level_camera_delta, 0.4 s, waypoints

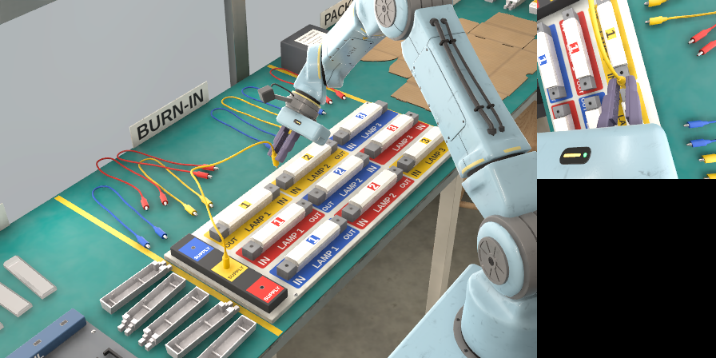R -18 859 1203, -52 68 -51, -69 0 72, 10. Base. Camera 1750, -2 61 79, 100 4 0

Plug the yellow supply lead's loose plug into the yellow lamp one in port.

R510514493485508516490
